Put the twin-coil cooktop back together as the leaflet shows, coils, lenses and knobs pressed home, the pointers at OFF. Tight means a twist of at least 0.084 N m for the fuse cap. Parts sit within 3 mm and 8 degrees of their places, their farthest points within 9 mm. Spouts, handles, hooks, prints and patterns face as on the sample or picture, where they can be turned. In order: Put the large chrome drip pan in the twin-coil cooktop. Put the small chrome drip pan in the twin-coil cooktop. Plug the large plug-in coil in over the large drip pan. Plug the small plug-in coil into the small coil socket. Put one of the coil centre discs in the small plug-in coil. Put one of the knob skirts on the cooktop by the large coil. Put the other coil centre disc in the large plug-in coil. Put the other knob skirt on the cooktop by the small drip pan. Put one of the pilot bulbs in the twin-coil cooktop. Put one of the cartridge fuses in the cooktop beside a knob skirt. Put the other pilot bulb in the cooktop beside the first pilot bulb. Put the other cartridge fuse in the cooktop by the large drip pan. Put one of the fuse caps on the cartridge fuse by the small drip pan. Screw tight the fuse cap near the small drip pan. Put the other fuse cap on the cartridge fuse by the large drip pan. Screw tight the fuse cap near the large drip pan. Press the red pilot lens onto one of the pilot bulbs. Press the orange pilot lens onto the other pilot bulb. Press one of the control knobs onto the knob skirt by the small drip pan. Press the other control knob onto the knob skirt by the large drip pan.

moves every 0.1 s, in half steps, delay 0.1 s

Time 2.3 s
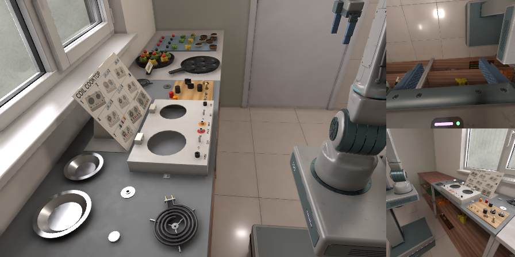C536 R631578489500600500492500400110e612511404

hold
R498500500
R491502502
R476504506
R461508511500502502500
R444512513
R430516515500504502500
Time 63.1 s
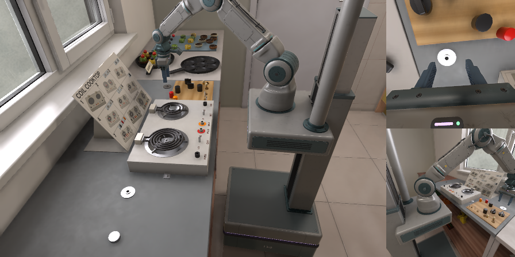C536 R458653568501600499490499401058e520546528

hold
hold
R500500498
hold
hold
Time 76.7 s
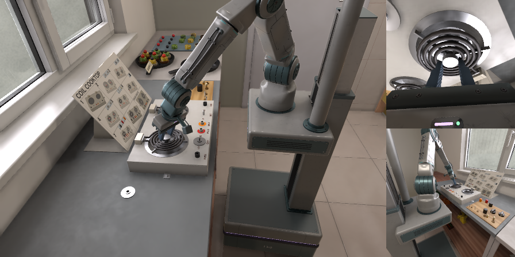C536 R471644435472592529428501430030e548531443

hold
hold
R500500500500500500510
hold
hold
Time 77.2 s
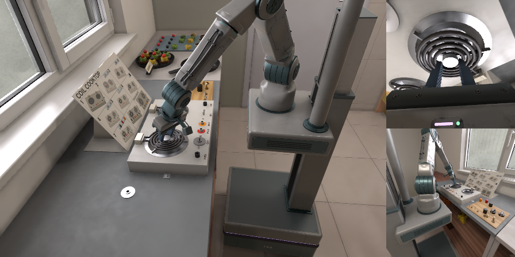C536 R471644435472591529428501430040e547531442

hold
R500498500
R500492500
R500486502
R499488504
R497496504
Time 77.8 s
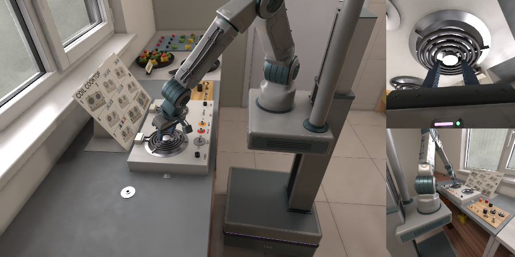C536 R471642435472592529428501430040e548530443

hold
hold
R500500502500500500473
hold
hold
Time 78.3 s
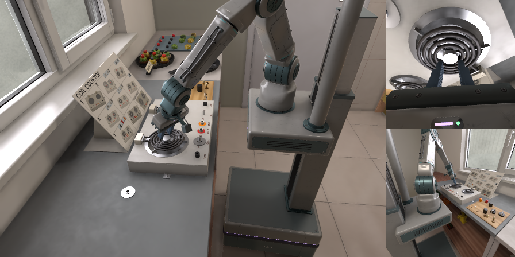C536 R471642435472591529428501430014e548530443

hold
R500502500
R500506500
R500510500
R500514500
R500514500
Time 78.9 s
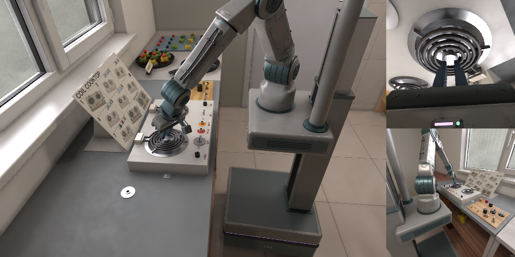C536 R470644435472591529428501430013e547531443

R502510500
hold
hold
R494490489496498497500
R483476472495494495540
R463472438490486490540
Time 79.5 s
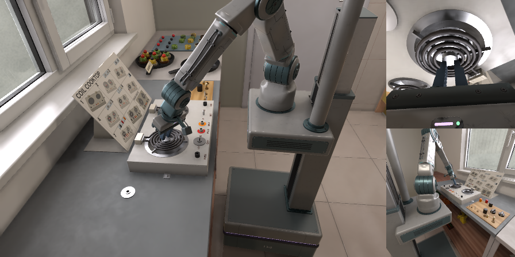C536 R470644434472592528429500430013e547531443

R447480406487478485529
R435492387483472480500
R433500385484472478500
R435510385484472476500
R437524388484470476500
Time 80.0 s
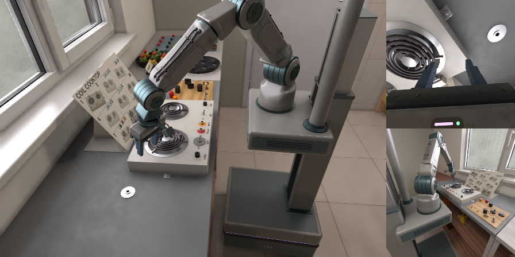C536 R457640411482597513443501418057e533540443

R443548399486472477500
R454568415488476479500
R472570446493482486500
R487556475495490493500
R498528491
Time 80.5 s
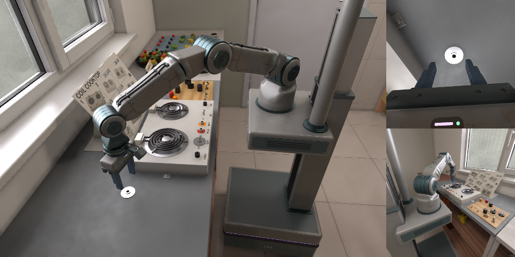C536 R444652387500600501463501407057e513570437

hold
R500500500
hold
R500504502
R500516500
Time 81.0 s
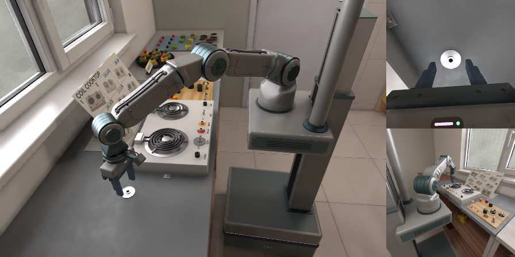C536 R443656386501600500464500407057e511574437

R500530500
R500534500
R500530500
R500518500
hold
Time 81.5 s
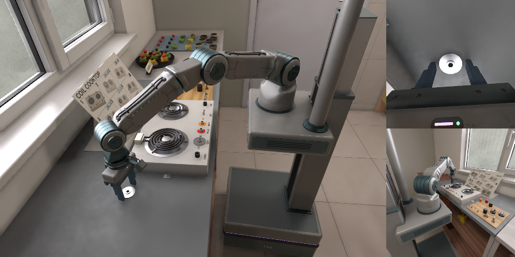C536 R443663386501600500464500407057e511577436

hold
R500498500500500500479
hold
hold
hold
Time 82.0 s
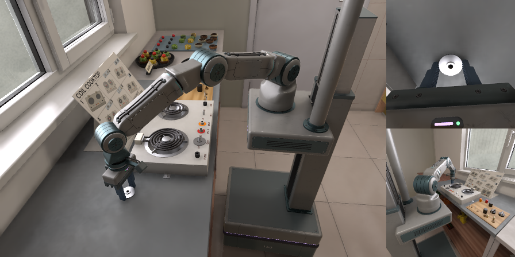C536 R443663386501600500464500407045e510578436

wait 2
R503478505
R508454512
R524432533500496500500
R540422557500494500500
R551418573500492500500
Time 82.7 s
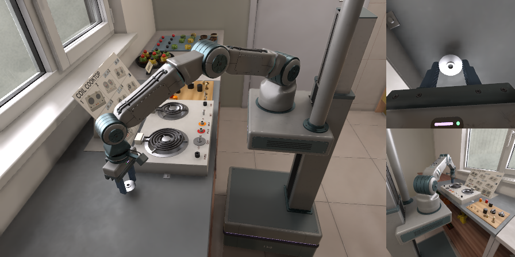C536 R445656389501600500465500406045e513568438

R555424580500492500500
R560440587500492498500
R567454595500492498500
R570468598500492498500
R572478600500492498500
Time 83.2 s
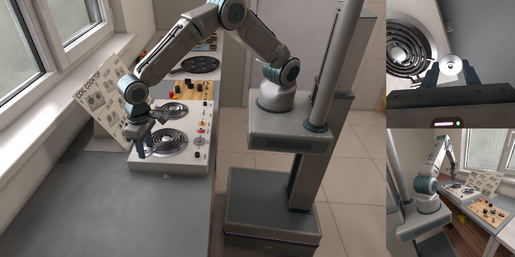C536 R460638411500600499472499404045e526539454

R570488601502492498500
R572494602502492500500
R572498602500492500500
R572500602500492498500
R572502602500492498500
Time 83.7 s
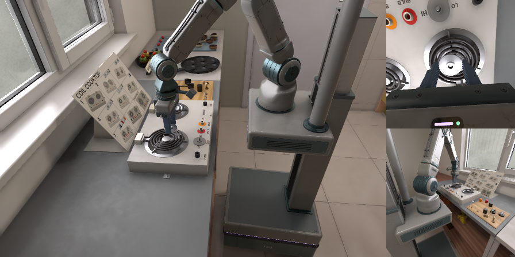C536 R479635437500600500479500402045e541522469

R572504602500492498500
R572504602500494500500
R570508601502494500500
R566512597502492498500
R560518587500492498500
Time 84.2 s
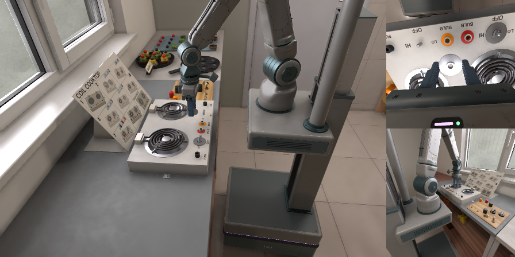C536 R498636464500600499486499401045e557514482

R541528559
R521534529
R506524509
R502510502502500500500
R500500500
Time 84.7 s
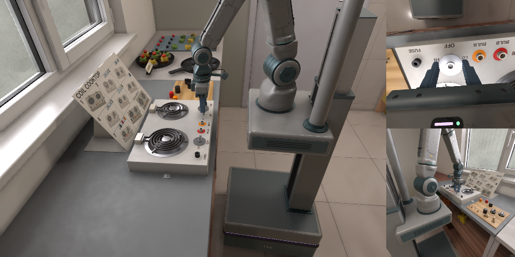C536 R507643478501600500489500401045e559513486

hold
hold
hold
R500506500
R500514500
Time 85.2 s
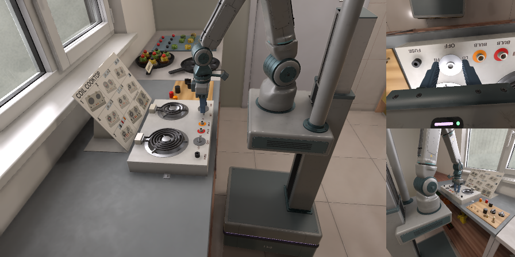C536 R507643478501600500489500401045e559513485

R500516500
R500512500
hold
hold
hold
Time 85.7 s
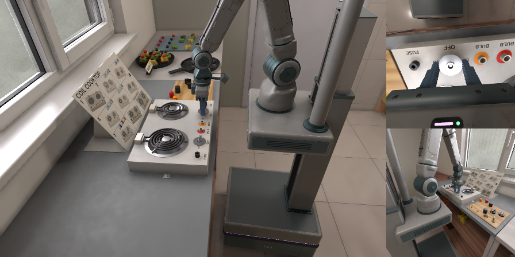C536 R507646478501600500489500401045e556514485

R500508500
R500516500
R500520500
R500518500
hold
R500504500
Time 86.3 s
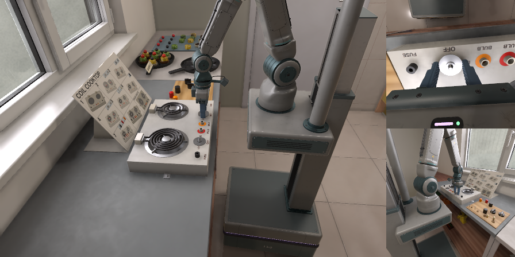C536 R507649478501600500489500401045e552515484

hold
hold
R500500500500500500510
R500500500500500500506
hold
hold
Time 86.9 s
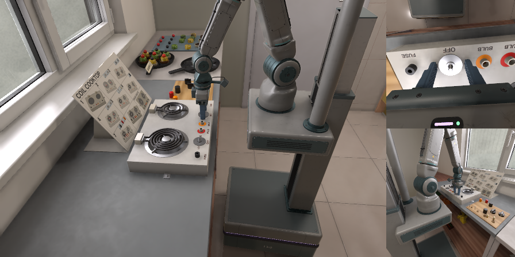C536 R507650478501600500489500401050e552516484

hold
hold
R499476504
R499454514500498500475
R502442549500496500500
R501446588500492500500
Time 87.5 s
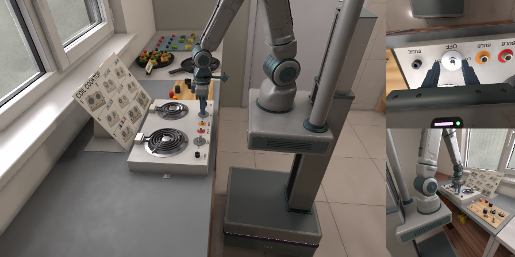C536 R507643480501600500491500400027e557514485

R502460615500490500500
R502474623500490500500
R501484627500490500500
R501490629500490500500
R503496629502490500500
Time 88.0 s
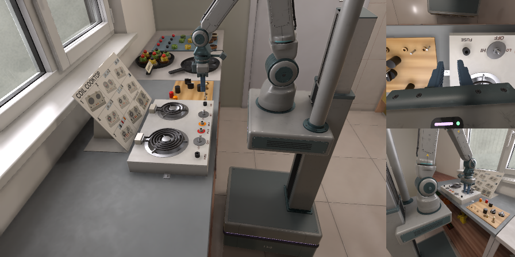C536 R507635510500600499499499400026e565512493

R503500629502490498500
R503506629502490498500
R501510629500490500500
R501518627500490500500
R502526625502490500500
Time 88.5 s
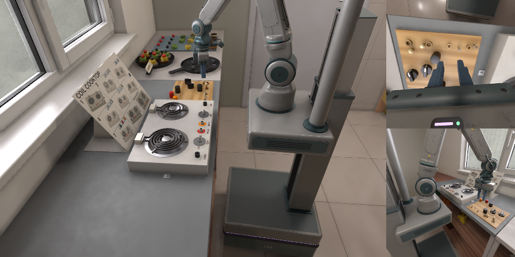C536 R508636544501600499508499400026e557515503

R501540616502490500500
R502550602502490500500
R501552567
R500546531
R499526506
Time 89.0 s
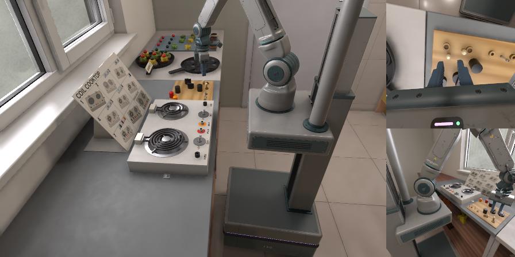C536 R508648569501600499515499401026e545524520

R500510500
hold
hold
R500516500
R502534502
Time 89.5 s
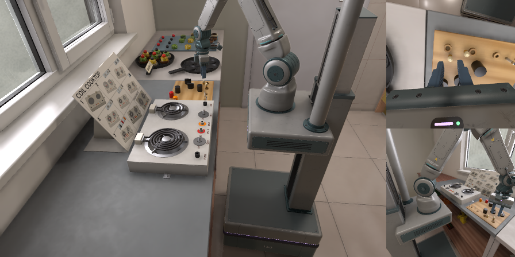C536 R508650569500600500515500401026e543526522

R502540502
R502534500
R500520498500498502500
hold
R500500500500500500500
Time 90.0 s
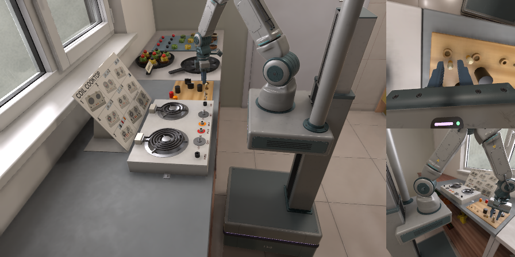C536 R508658570500600500516500401026e540529526

hold
R500500502500500500483
hold
R500500500
hold
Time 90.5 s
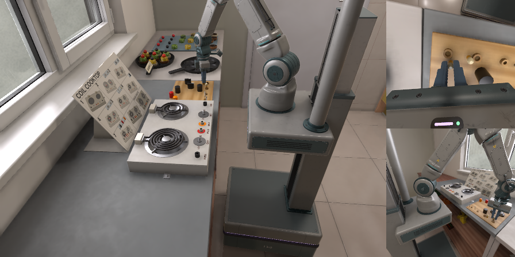C536 R508658570500600500516500401011e540529526

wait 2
R499476496
R499450485500502500500
R499430453500504500500
R498426418500506500500
R497432393500508500500
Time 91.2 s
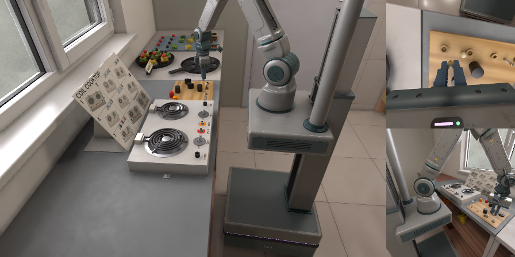C536 R508649566500600500514500401011e544524520

R497444383500510500500
R496460377500508500500
R497472371498508500500
R497484369498510498500
R495492369498510498500
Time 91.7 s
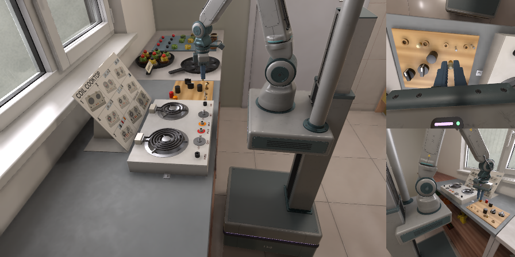C536 R507636535500600500507500400011e559514500

R495496369498508500500
R495498369500508500500
R495500369500510500500
R495502369498510500500
R495504369498508500500
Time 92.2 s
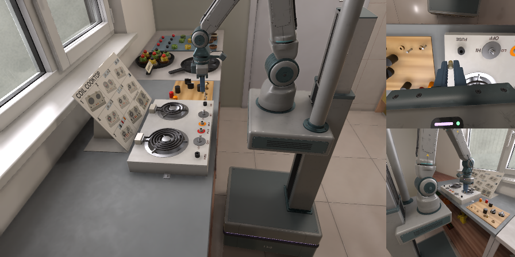C536 R506635500500600501499501400011e566512491

R495506369498508500500
R495510373498508502500
R495516383498508502500
R497526420498506500500
R498534459
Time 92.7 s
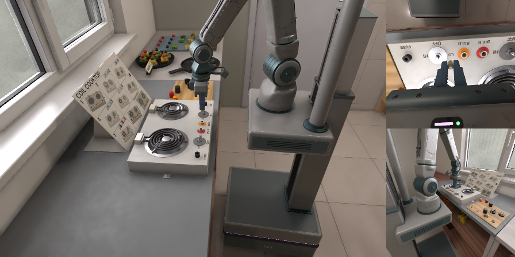C536 R506637467500600501491501400011e562513484

R498526487
hold
hold
hold
hold
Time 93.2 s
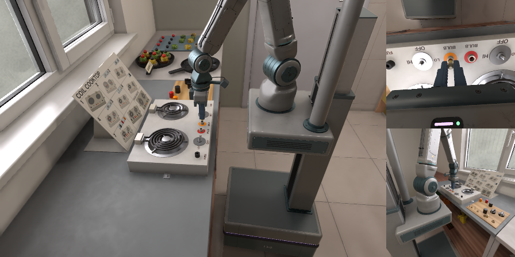C536 R506642461501600500490500400011e557514481

R500508500
R500514500
R500516502
R500512502
R500508500
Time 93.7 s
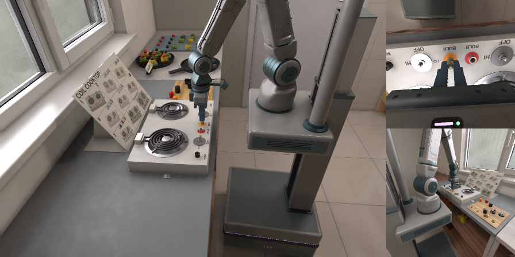C536 R505644461501600500490500400011e555515481

hold
hold
hold
R500512500
R500518500
R500516500
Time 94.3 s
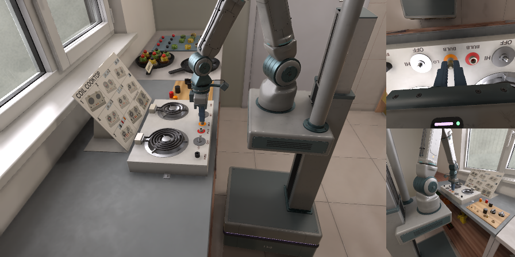C536 R506645461500600500490500400011e554515480

hold
hold
R500504500500502500510
R500502500
R498500500500500500500
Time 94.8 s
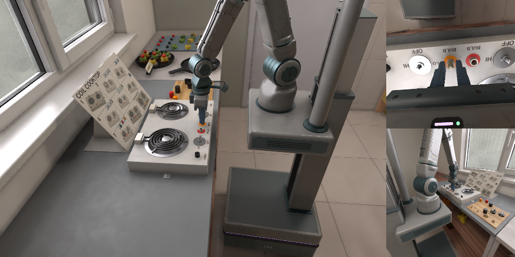C536 R506646461500600500489500401021e553516480

R500498500
hold
hold
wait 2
R500478510
R501460525
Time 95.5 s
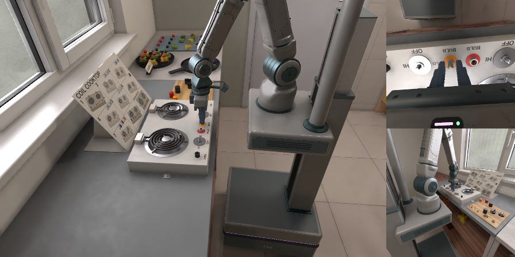C536 R506646461501600500490500401021e553516480

R503464566
R505482607
R507494630
R508498632
R508500632
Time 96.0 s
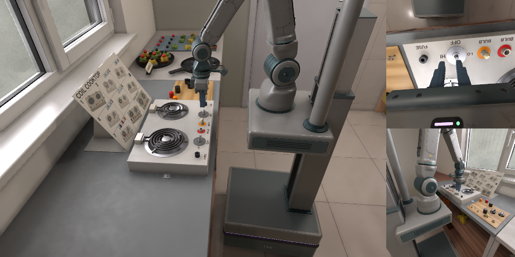C536 R507640485500600499490499401021e561513487

R508502634
R508504634
R506506634
R507514630
R507522620e458516537
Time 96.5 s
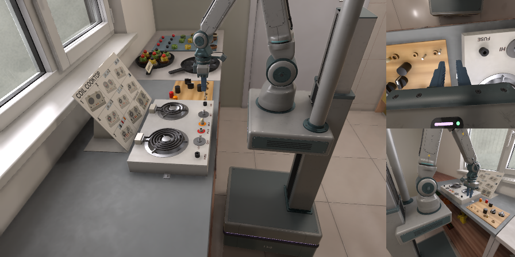C536 R508641520500600499490499401021e560513496

R504534580
R500540539
R499528514
hold
hold
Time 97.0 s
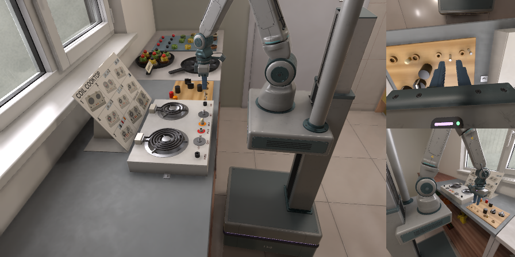C536 R509648534501600499490499401021e550517504

hold
hold
R502518500
R502534500
R500542500
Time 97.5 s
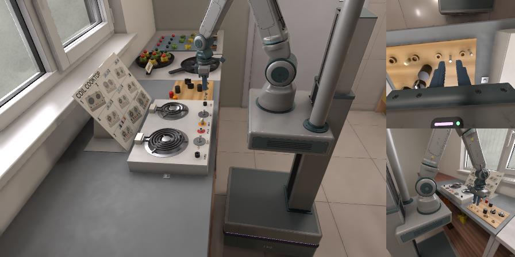C536 R510650534501600500490500401021e549518505

R498536500
R500520500
hold
hold
R500500500500500500479
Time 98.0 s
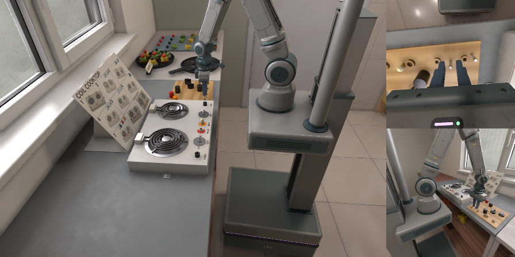C536 R509656534501600500490500401021e543521508

hold
hold
hold
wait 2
R501478496
R501456486
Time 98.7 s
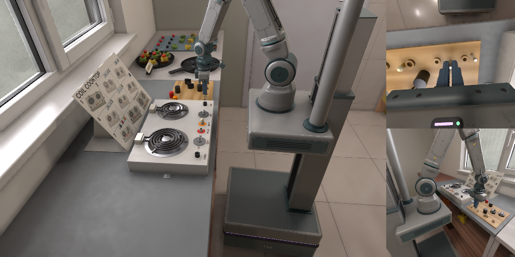C536 R509656534501600500490500401004e543521508

R499440453
R498440418
R499446394
R500454386
R498460387
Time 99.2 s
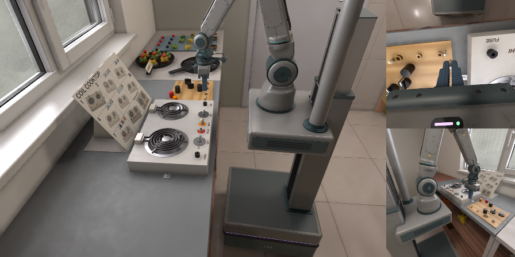C536 R509642516500600500490500401004e557514497

R498468396
R500494427
R500518461
R497520485
hold
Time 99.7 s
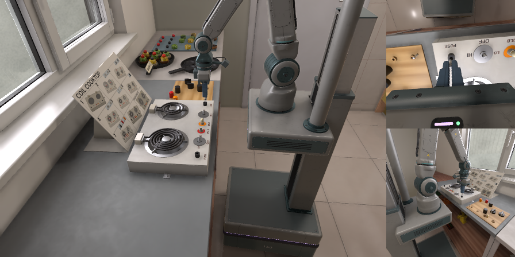C536 R509639497501600500490500401004e565512490

hold
hold
R500506502
R502512502
R502514502
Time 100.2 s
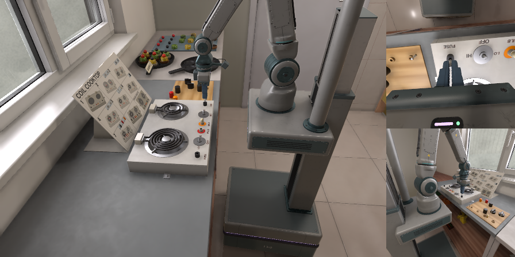C536 R509640497501600500490500401004e563512490

R500512502
R500508500
hold
hold
hold
R500508500
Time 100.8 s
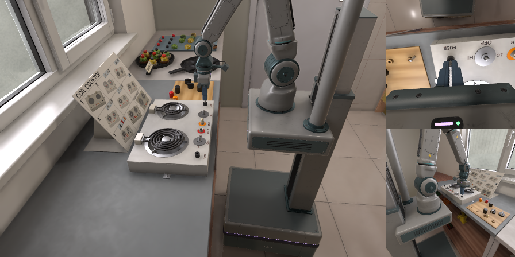C536 R509642497501600500490500401004e561513490

R500516500
R500514500
hold
hold
hold
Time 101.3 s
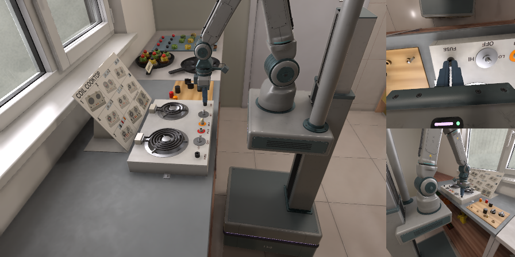C536 R509645497501600500490500401004e558513490

R500500500500500500510
hold
hold
hold
hold
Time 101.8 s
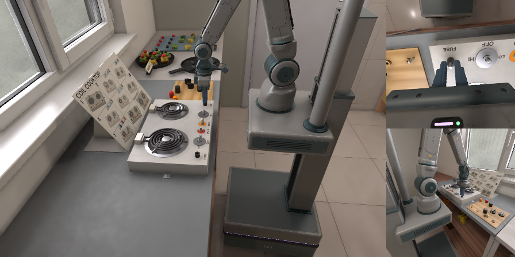C536 R509645497501600500490500401014e558513490

hold
hold
R501480506
R500464518500500500511
R502472553
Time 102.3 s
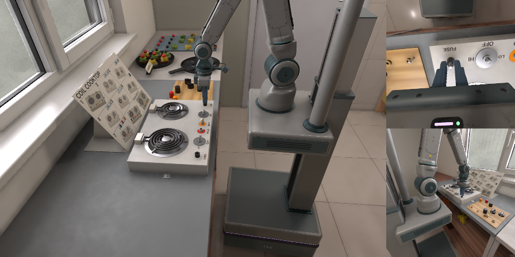C536 R509643497501600500490500401014e560513491

R504494591
R504506613
R505510619
R507512620
R505512619
